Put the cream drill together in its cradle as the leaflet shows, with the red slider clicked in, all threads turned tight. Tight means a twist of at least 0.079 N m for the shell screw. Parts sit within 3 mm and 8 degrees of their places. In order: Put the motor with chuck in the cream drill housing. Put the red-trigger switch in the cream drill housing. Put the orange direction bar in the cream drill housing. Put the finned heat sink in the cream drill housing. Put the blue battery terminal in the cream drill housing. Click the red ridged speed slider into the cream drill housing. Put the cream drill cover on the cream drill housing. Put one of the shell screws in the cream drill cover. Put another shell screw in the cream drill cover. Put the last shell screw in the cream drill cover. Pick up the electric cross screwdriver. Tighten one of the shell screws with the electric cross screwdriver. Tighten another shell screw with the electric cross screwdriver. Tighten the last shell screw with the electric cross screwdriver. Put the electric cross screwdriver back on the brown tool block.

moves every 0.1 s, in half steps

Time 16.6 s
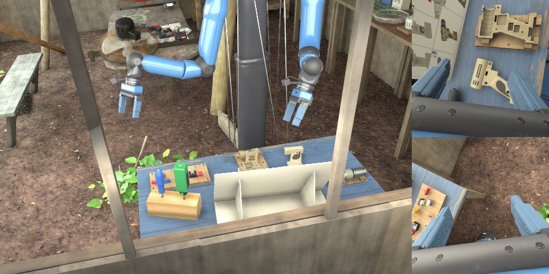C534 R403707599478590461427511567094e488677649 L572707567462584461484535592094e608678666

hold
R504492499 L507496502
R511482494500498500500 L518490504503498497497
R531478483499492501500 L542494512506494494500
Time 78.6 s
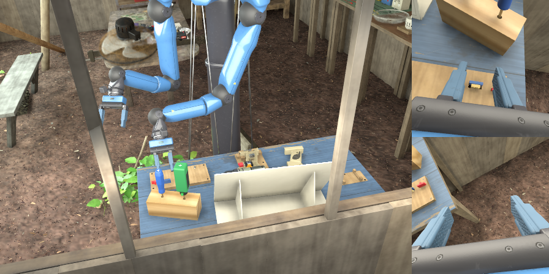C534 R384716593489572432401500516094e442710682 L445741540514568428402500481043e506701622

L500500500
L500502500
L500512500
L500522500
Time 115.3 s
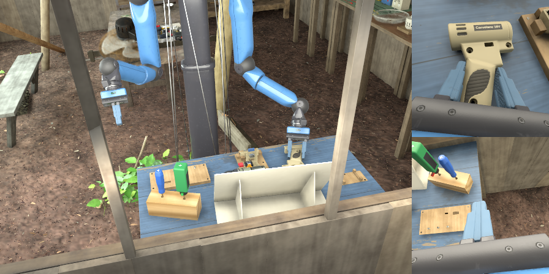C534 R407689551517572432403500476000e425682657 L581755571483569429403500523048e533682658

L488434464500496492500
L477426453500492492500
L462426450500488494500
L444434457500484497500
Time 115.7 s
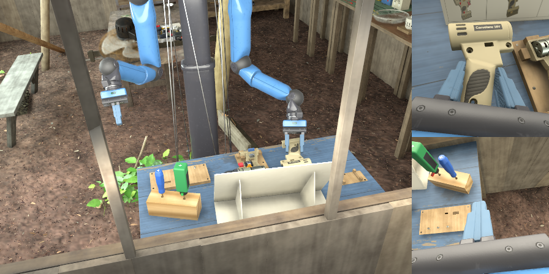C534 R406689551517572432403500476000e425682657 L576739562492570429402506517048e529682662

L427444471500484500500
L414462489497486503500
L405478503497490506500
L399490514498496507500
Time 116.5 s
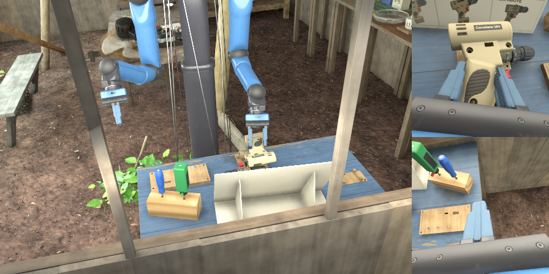C534 R406689551517572432403500476000e425682657 L539731563496569427400501507048e528679684

L469520511
L487512504499502501500
hold
hold
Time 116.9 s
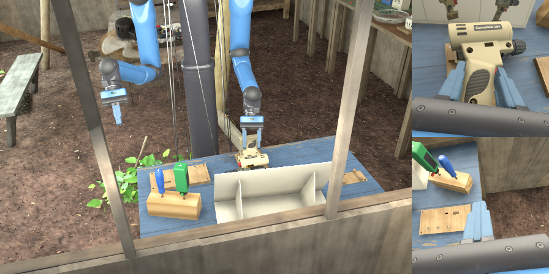C534 R407689551517572432403500476000e425682657 L533734565493568427400500510048e529678686

hold
L500512503
L500524506503502500500
L500530503
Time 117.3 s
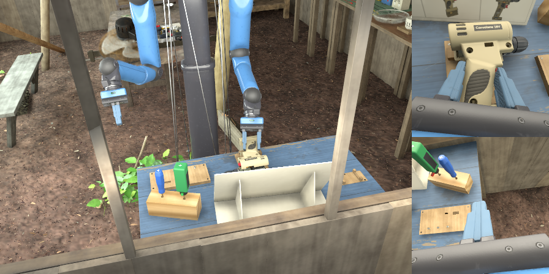C534 R406689551517572432403500476000e425682657 L533737565492568427401500510048e529678685

L500528500500500500500
L500522500
L501514501
L501508501
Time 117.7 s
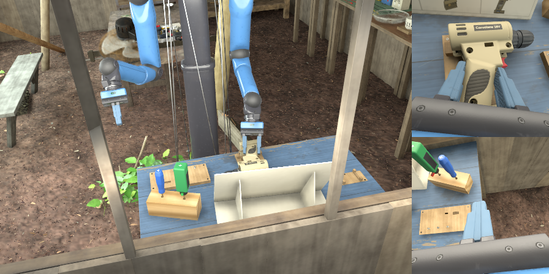C534 R407689551517572432403500476000e425682657 L533742565492569428401500511048e529679684

L500506500
L500504500
hold
hold
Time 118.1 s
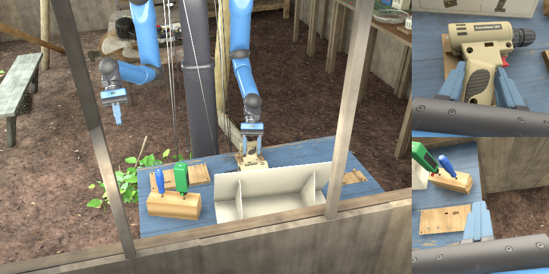C534 R406689551517572432403500476000e425682657 L533743565492569428401500511048e529679684

L500500503
L499500504
L497500503
L496500499
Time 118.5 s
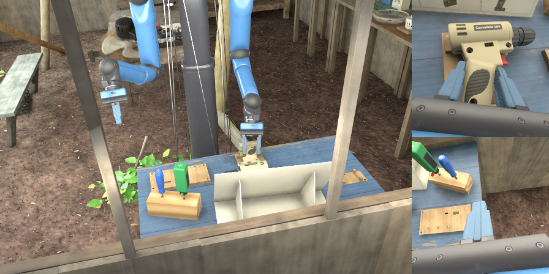C534 R406689551517572432403500476000e425682657 L533744566492569428401500511048e529679684

L499502496
L502502493
L503502497
L504500501
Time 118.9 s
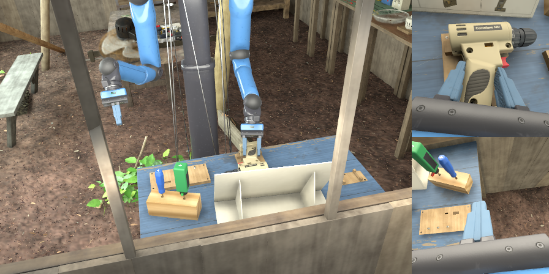C534 R406689551517572432403500476000e425682657 L533744565492569428401500511048e529679683

L504500504
L503500506
L500500506
L496502504
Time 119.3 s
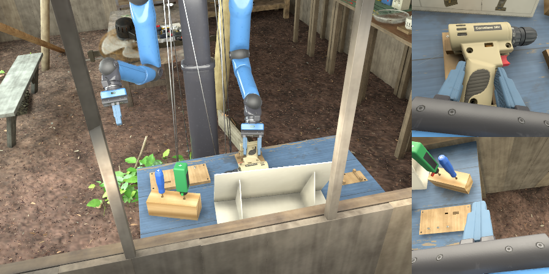C534 R406689551517572432403500476000e425682657 L534744566492568427401500511048e529679684

L494502500
L496502499
L499500496
L500502494
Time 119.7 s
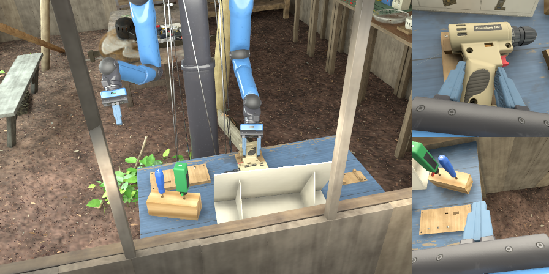C534 R407689552517572432403500476000e425682657 L533745565492569428401500511048e529679683

L504502496
L506500500
L506500503
L503500506
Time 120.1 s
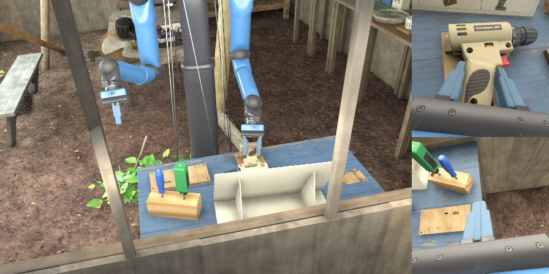C534 R406689551517572432403500476000e425682657 L534745565491568428401500511048e529679683

L500500506
L497502506
L496500501
L496500499
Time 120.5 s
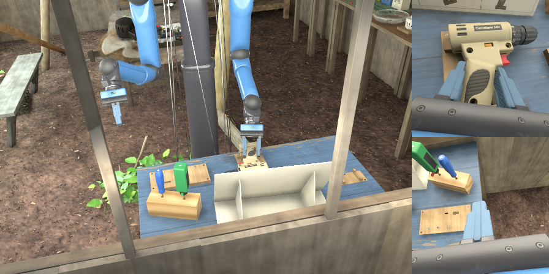C534 R407689551517572432403500476000e425682657 L533745565492568427401500510048e529679683

L497500497
L501500496
L503500497
L506500500
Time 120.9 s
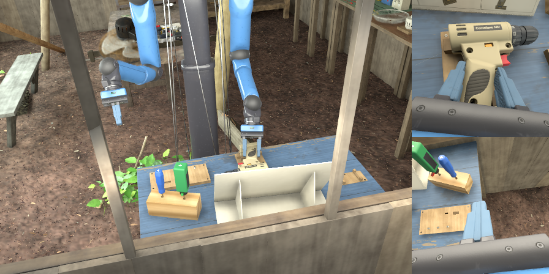C534 R406689551517572432403500476000e425682657 L533746565492569428401500511048e529679683

L504500501
L501502504
L499502504
hold
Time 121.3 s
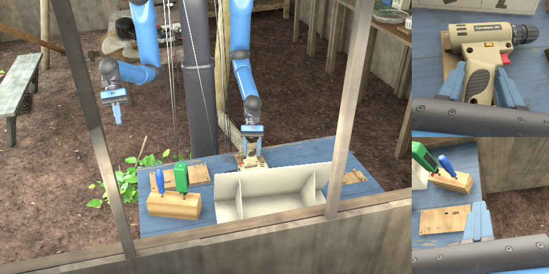C534 R406689551517572432403500476000e425682657 L533746565492569428401500511048e529679683

L500502500
hold
L499502499
L499504499
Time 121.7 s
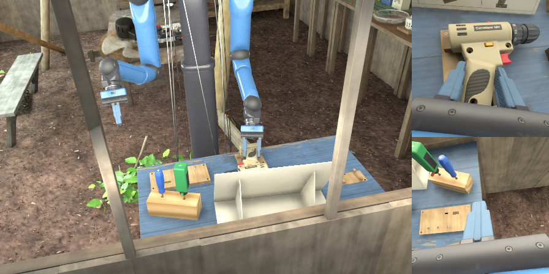C534 R406689551517572432403500476000e425682657 L533747565492569428401500511048e529679683

hold
hold
L501502501500500500515
hold
hold
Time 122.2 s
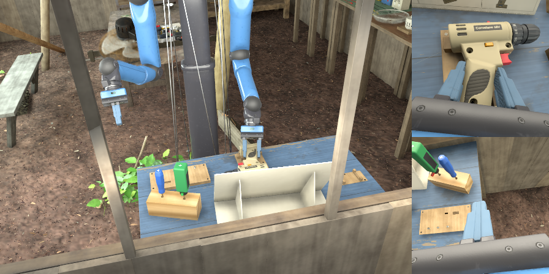C534 R406689552517572432403500476000e425682657 L533747565492568427401500511048e529679682

hold
hold
hold
L500496500
L500484500
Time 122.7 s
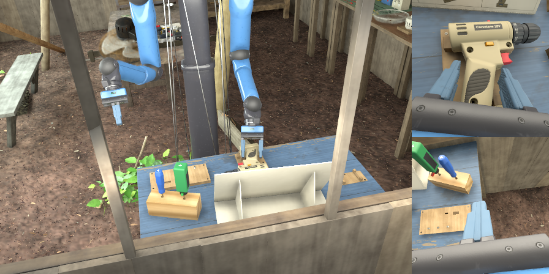C534 R407689551517572432403500476000e425682657 L533747565492568427401500511063e529679682

L497470500501502499500
L490456501503510494500
L479448504506520489492
L463454508507534479500
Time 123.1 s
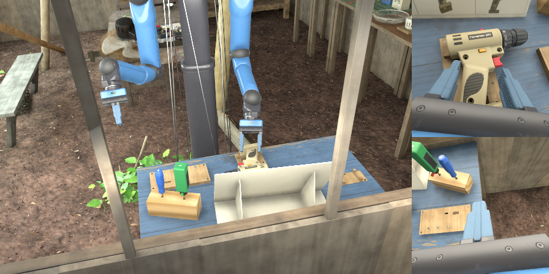C534 R406689551517572432403500476000e425682657 L531738566490570430402504518063e529678685

L453466509509548469485
L449478511509554466500
L452484511509556466488
L456490512509558466500
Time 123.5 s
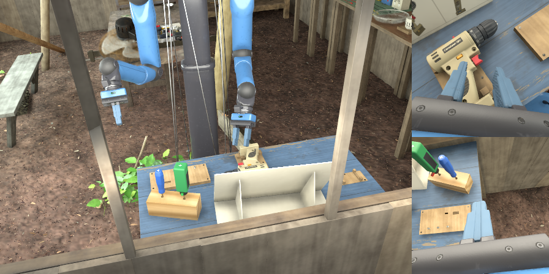C534 R406689552517572432403500476000e425682657 L521732568483578440420524555042e533679683

L456494512507558468495
L457496511506558469500
L460496511505558470494
L462498509505558470500
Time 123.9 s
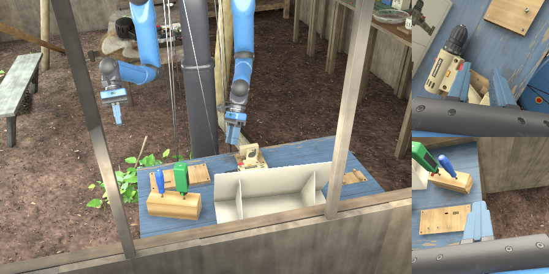C534 R406689551517572432403500476000e425682657 L513732570480585451453536581032e535680678

L462498509506558472495
L462500509505558473500
L463500508505560473500
L463498505505560473500
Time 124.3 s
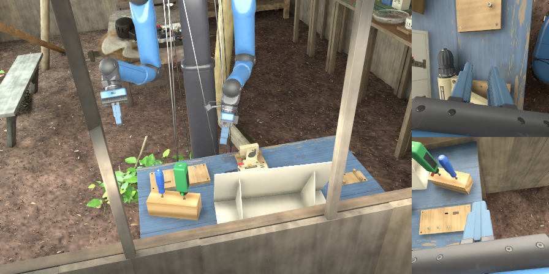C534 R406689551517572432403500476000e425682657 L504731573480591463501538593026e535681671

L462498507506560475500
L462498507507562476500
L460496505506562477497
L458496505507562479500
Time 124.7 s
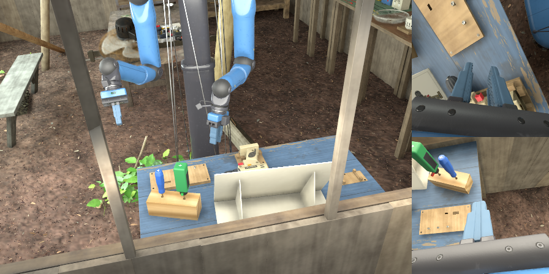C534 R406689551517572432403500476000e425682657 L496731574484596476550529582026e533682661

L458492505510562479500
L458490505512560480500
L456490507512560480500
L455490508513558482500
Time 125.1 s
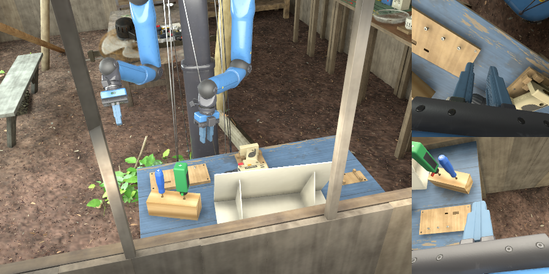C534 R406689551517572432403500476000e425682657 L485729575493599491588511546023e527682650

L460490508513552485500
L470498507510538490500
L483508505506522494500
L494508503
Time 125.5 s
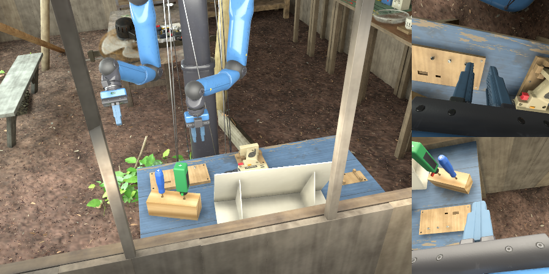C534 R406689551517572432403500476000e425682657 L478729576500600499598500518023e522680643

L499502501
L500500500500500500500
hold
hold
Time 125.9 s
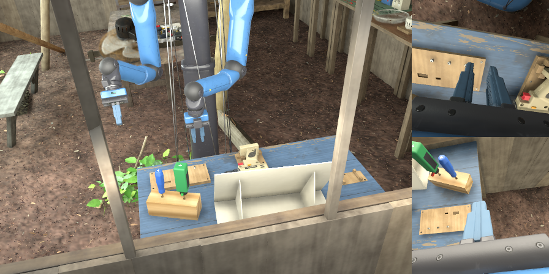C534 R407689552517572432403500476000e425682657 L478729577500600500599500517023e522680643

B506495502
L500498500 B514488505
B521482507
B523481507
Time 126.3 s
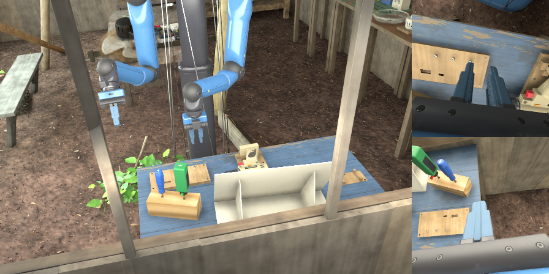C534 R405688548517571432403500475000e421682651 L477729574500600499598500518023e518680638

B520483506
B512490504
hold
hold
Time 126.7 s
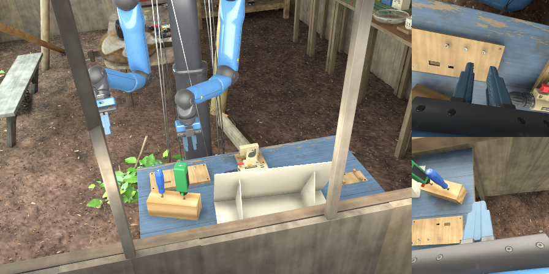C534 R399690536519572433404501473000e417682644 L471730563501600500598499520023e514680633

hold
hold
hold
hold
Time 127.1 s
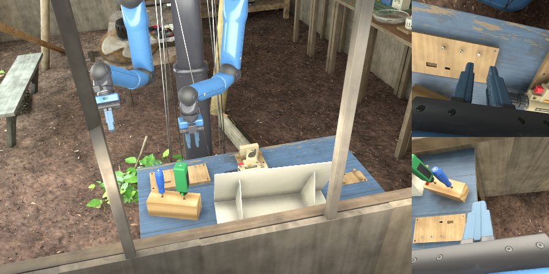C534 R402688540519572433404500473000e417682645 L473729566500600499598500520023e514680633

hold
hold
hold
L503500506
